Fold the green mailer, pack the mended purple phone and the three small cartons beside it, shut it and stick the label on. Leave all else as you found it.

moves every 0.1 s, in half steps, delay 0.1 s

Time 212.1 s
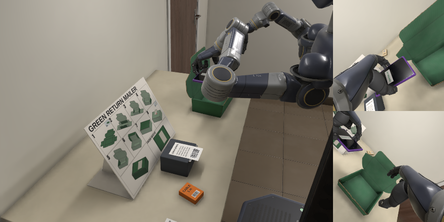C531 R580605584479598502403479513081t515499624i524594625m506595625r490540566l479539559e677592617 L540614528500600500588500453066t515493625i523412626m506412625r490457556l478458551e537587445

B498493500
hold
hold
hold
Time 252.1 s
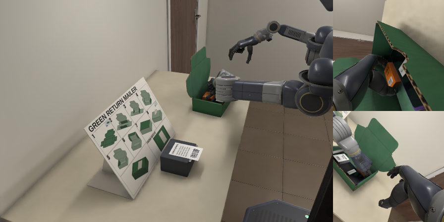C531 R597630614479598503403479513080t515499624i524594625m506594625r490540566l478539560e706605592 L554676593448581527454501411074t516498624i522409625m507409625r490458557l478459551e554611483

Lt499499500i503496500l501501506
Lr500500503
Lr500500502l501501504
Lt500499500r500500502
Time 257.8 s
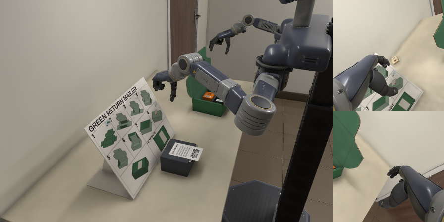C531 R575631655479598503403479512080t515499624i524594625m506594625r490540566l478539560e684605634 L493625505486598515566521428074t515497624i524409626m506409625r490460566l479461559e558596413

hold
hold
L488460512493498503500t500505500i500495500m500495500e479456511
L476420525490498506500t500504500m500496500e457424530
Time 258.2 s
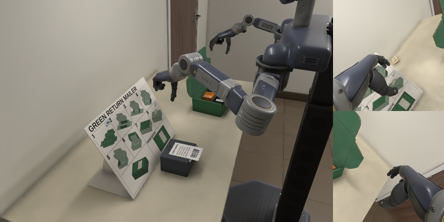C531 R575630655479598503403479512080t515499624i524594625m506594625r490540566l478539560e684605634 L493624505486598515566521428074t515498624i524409626m506408625r490460566l479461559e556593414

L468408534487498506500t500509500i500491500m500491500e449422539
L468420534486498508500e442456547
L482450522e450504538
L495484504e471532518
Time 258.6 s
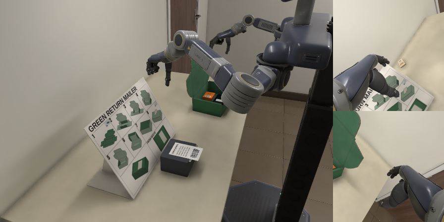C531 R575631655479598503403479512080t515499624i524594625m506594625r490540566l478539560e684605633 L486606512480598505566517427093t515507624i524399626m506399625r490460566l479461559e545584423

L499498497499498502500t500502500i500498500m500498500e480536509
L482486515492498505500m500498500e465504531
L456470543483498509500m500498500e438482565
L436470564479496511500t500501500i500499500e420488595
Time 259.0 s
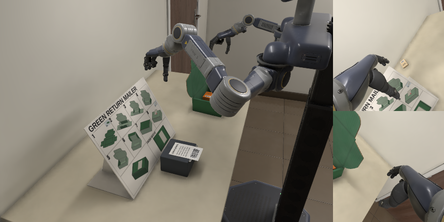C531 R575630654479598503403479512080t515499624i524594625m506594625r490540566l478539560e684605633 L483604514478598501567516427096t515509624i524397625m506397625r490460566l479461559e536586430

L429482572478496513500m500499500e421506609
L429494572477496512500e436496611
L431500569477494512500
L431506566477494514500
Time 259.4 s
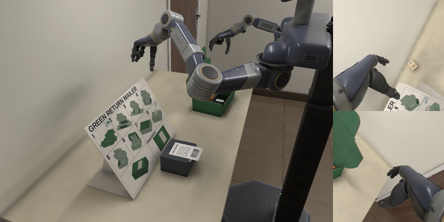C531 R575631655479598503403479512080t515499624i524594625m506594625r490540566l478539560e684605633 L469600528472595486568509427096t515510624i524397625m506396625r490460566l479461559e525585448

L432516564479496516500
L436536560480498514500
L444558551482498510500e487510576
L457578537488498509500e491524555
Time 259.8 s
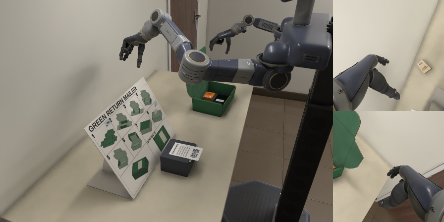C531 R575630655479598503403479512080t515499624i524594625m506594625r490540566l478539560e685604633 L452606544464588468570503428096t515510624i524397625m506396625r490460566l479461559e518583474

L472590523493498508500e492538533
L482598515494500506500e493544524
L485598510495500504500
L485600510496500502500
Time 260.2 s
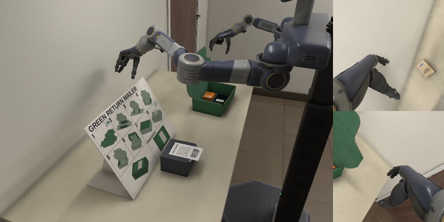C531 R575630655479598503403479512080t515499624i524594625m506594625r490540566l478539560e685604633 L446626549461584462571501429096t515510624i524397625m506396625r490460566l479461559e517592480

L488600512496500502500
L488598512495500504500e501546529
L488596512495500504500e504542533
L491566507e504532525
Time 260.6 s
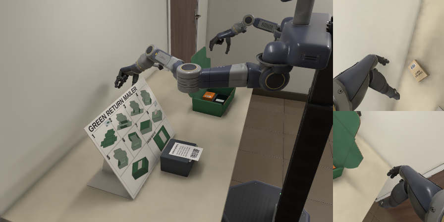C531 R575630655479598503403479512080t515499624i524594625m506594625r490540566l478539560e685604633 L442648552459581458571500430096t515510624i524397625m506396625r490460566l479461559e518602486

L497526501e502512508
hold
hold
hold
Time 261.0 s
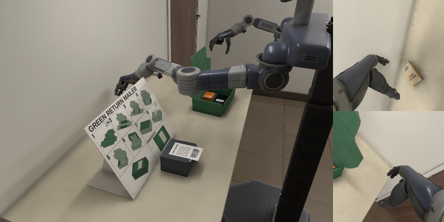C531 R575630655479598503403479512080t515499624i524594625m506594625r490540566l478539560e685605633 L442654553459581458571500430096t515510624i524397625m506396625r490460566l479461559e518604487

hold
hold
L499498497
hold
hold
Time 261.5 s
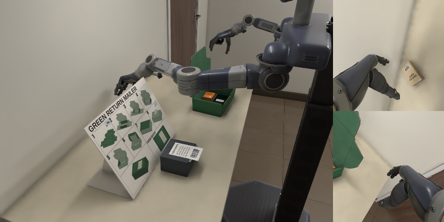C531 R575630655479598503403479512080t515499624i524594625m506594625r490540566l478539560e685605633 L441654553459581458571500430096t515510624i524397625m506396625r490460566l479461559e518603487

L505536499t500499500m500501500
L508570498
L508576498
L505560496
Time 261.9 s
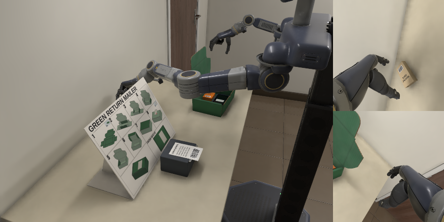C531 R575630655479598503403479512080t515499624i524594625m506594625r490540566l478539560e685605633 L442666553459581458571500430096t515509624i524397625m506397625r490460566l479461559e519610488

L502546497
L502536497
L502530497
L501524498e504506509
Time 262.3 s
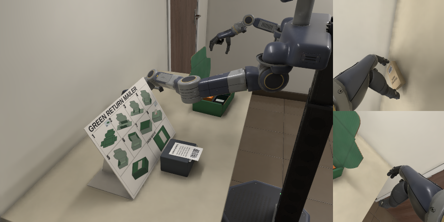C531 R575630655479598503403479512080t515499624i524594625m506594625r490540566l478539560e685605633 L442675553459581458571500430096t515509624i524397625m506397625r490460566l479461559e520614489

L501514498
hold
hold
Lt500493501i500503500m500504500
Lt500485501i500511500m500512500
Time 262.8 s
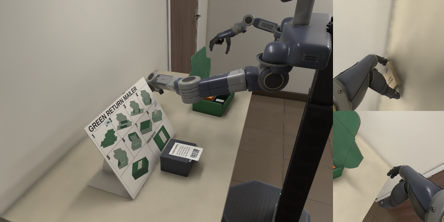C531 R575630655479598503403479512080t515499624i524594625m506594625r490540566l478539560e685605633 L442676553459581458571500430096t515509624i524397625m506397625r490460566l479461559e520614489

Lm500512500
Lt500490500m500512500
L502502497t500501500i501501500m500501500
Lt500489500i500502501m500504500r500499499l500500499
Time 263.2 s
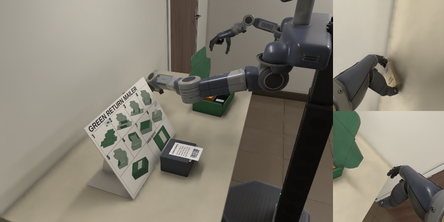C531 R575630655479598503403479512080t515499624i524594625m506594625r490540566l478539560e685605633 L442676553458581458571500430078t516499624i523406625m506407625r490460566l479461559e520614489

Lt500477499i500508501m500510499r500500497l500500497
Lt501468497i500513501m500515498
Lr500500497
Lt501470497i500516501m500518498r500500497l501499498
L502494497l501499498
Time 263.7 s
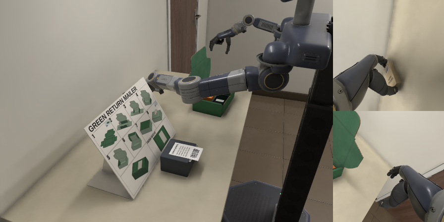C531 R575630655479598503403479512080t515499624i524594625m506594625r490540566l478539560e685605633 L442676553458581459571500429073t516495625i523406626m506406625r491460562l479460556e520614489

L502458497r500500497l501499498
L502420497500502500500l500500498
L516404493500510500500r500499497l500500498
L533414487500518500500e491458445
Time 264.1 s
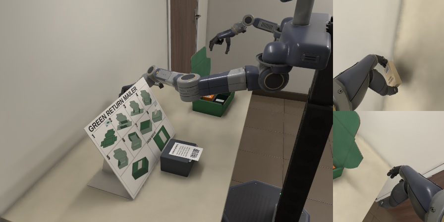C531 R575631655479598503403479512080t515499624i524594625m506594625r490540566l478539560e685605633 L444663553457581460568500427073t516495625i523407626m506407625r491460558l479460553e518609484

L548436482500526500500r499499498l500499498e495468434
L558458481500532500500e502480427
L561474480500534500500e508488423
L561484480501534498500r500498499l500499499
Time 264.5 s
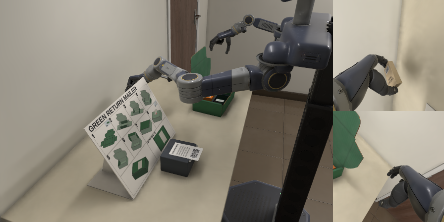C531 R575630655479598503403479512080t515499624i524594625m506594625r490540566l478539560e685605633 L455652550449580470550500414073t516495625i523407626m507407625r490459557l479459551e518603468

L561488480501534498500
L561488480498534499500
L561490480498534499500e519486441
L561490480501534498500
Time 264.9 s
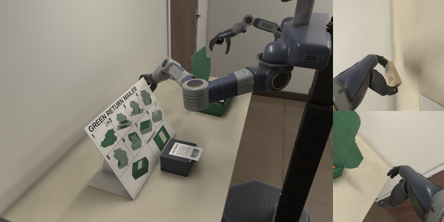C531 R575630655479598503403479512080t515499624i524594625m506594625r490540566l478539560e685605633 L468649546443580484527500404073t516495625i523407626m507407625r490457556l478458551e522602453

L558490481501534498500
L558488481501536498500
L558490481500536500500
L559490479500534500500
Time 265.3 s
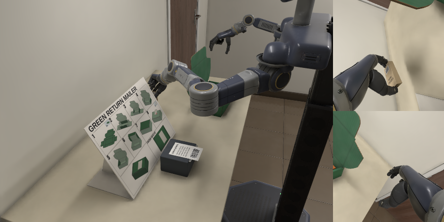C531 R575630655479598503403479512080t515499624i524594625m506594625r490540566l478539560e684605633 L480647542441580500500500400073t516495625i523407626m507407625r490457556l478458551e528600441

L559490479501534498500e527482458
L558488481501534498500
L558490481500534500500
L558490481500534500500
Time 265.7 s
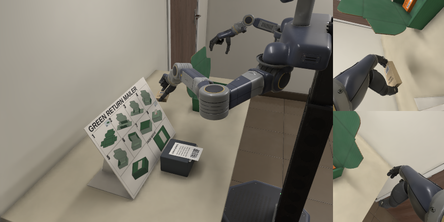C531 R575630655479598503403479512080t515499624i524594625m506594625r490540566l478539560e684605633 L493645539442580515474500403073t516495625i523407626m507407625r490457556l478458551e534598432

L558490481499534497500
L554490483499532497500
L532492489500520500500e513516489
L511498497500508500500e503504499
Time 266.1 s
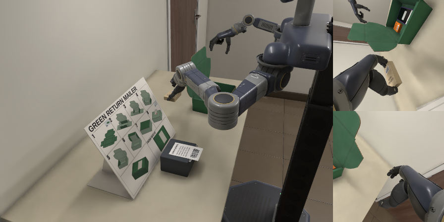C531 R575630655479598503403479512080t515499624i524594625m506594625r490540566l478539560e684605633 L504643536447581527454500411073t516495625i523407626m507407625r490457556l478458551e539602427

Le497496501
hold
L501498498
L502490497
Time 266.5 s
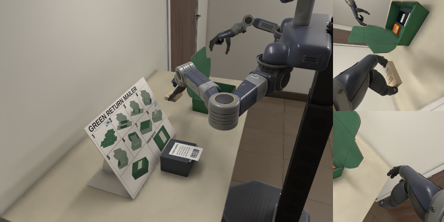C531 R575630655479598503403479512080t515499624i524594625m506594625r490540566l478539560e684605633 L504643536448581527453500411073t516495625i523407626m507407625r490457556l478458551e539602427

L502460497
L501426498
Re497500501 L503410499e494454506
L503408499e495452504
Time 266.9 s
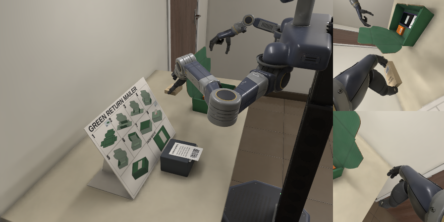C531 R575630655479598503403479512080t515499624i524594625m506594625r490540566l478539560e684605633 L504632536448581527454500411073t516495625i523407626m507407625r490457556l478458551e539598427

L501410498e496454507
L501418498e497456510
L501448498
L500480500
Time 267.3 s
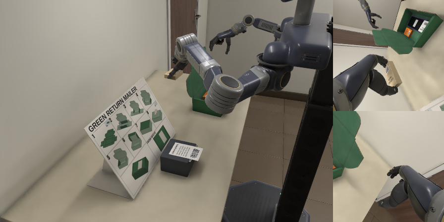C531 R575630655479598503403479512080t515499624i524594625m506594625r490540566l478539560e684605633 L504613536448581527454500411073t516495625i523407626m507407625r490457556l478458551e538587428

hold
hold
hold
hold
B497497500
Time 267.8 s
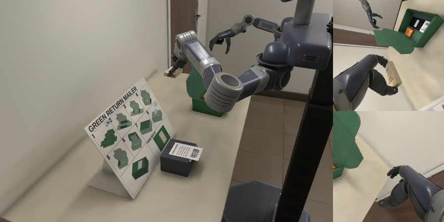C531 R575630655479598503403479512080t515499624i524594625m506594625r490540566l478539560e684605633 L504613536448581527454500411073t516495625i523407626m507407625r490457556l478458551e538586429

Lt502470496 B488490500
B476481501
B465473501
B460468501
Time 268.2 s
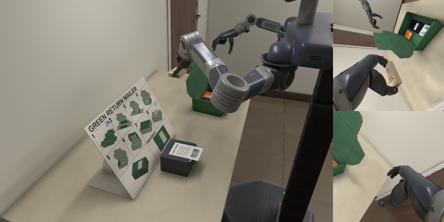C531 R586630657480598503403479512080t515499624i524594625m506594625r490540566l478539560e696605635 L515614538448581527454500411073t516495624i523407626m507407625r490457556l478458551e550586430

B460468501
B466472502
B475480501
B488490500
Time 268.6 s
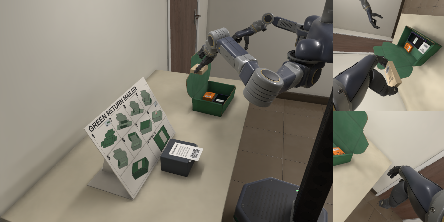C531 R606630661478598502403478512080t515499624i524594625m506594625r490540566l478539560e712605639 L535612542447581527454499411073t516495624i523407626m507407625r490457556l478458551e566586434

hold
L491502495501500498500
hold
hold
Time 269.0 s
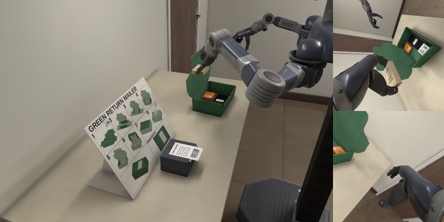C531 R605631661480598503403479512080t515499624i524594625m506594625r490540566l478539560e715605640 L534614542448581527454500411073t516495624i523407626m507407625r490457556l478458551e570587435

hold
hold
hold
hold
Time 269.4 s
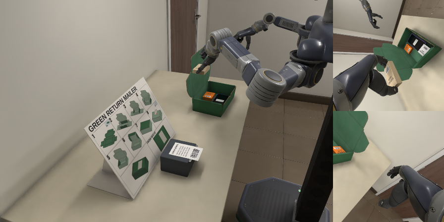C531 R607630661479598503403479512080t515499624i524594625m506594625r490540566l478539560e715605640 L536613542448581527454500411073t516495624i523407626m507407625r490457556l478458551e570586435

hold
L510530522
L517562545
L519574553e471508534
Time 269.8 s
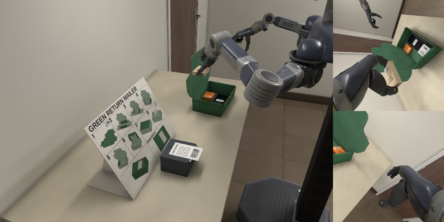C531 R606630661479598503403479512080t515499624i524594625m506594625r490540566l478539560e715605640 L537620547448581527454500411073t516495624i523407626m507407625r490457556l478458551e567588437

L519572553e470500538
L520572552
L520574552
L522574553
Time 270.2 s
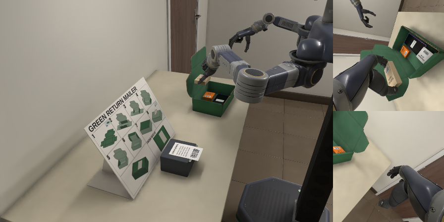C531 R606630661479598503403479512080t515499624i524594625m506594625r490540566l478539560e715605640 L541636559448581527454500411073t516495624i523407626m507407625r490457556l478458551e561590446

L519572553e467518555
L519572553
L518568548
L513542529
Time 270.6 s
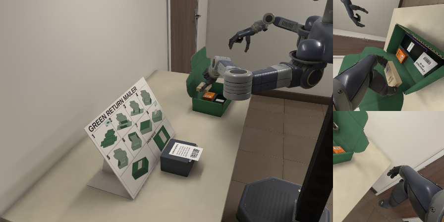C531 R606630661479598503403479512080t515499624i524594625m506594625r490540566l478539560e715605640 L545652571448581527454500411073t516495624i523407626m507407625r490457556l478458551e554596459

hold
hold
hold
hold
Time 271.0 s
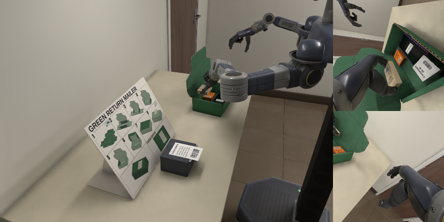C531 R606630661479598503403479512080t515499624i524594625m506594625r490540566l478539560e715605640 L545654572448581527454500411073t516495624i523407626m507407625r490457556l478458551e554597460

hold
L499536495
L499572490
L500574493e504550500
L500558496e503536507
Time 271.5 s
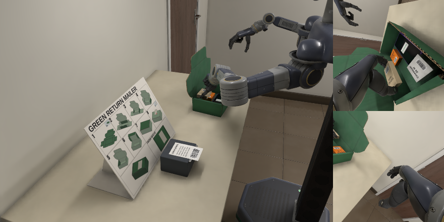C531 R606630661479598502403479512080t515499624i524594625m506594625r490540566l478539560e715605640 L545662571448581527454500411073t516495624i523407626m507407625r490457556l478458551e554603459

L501544498
L500534500
L500526500
L498522499t500477499i499511501m500513499
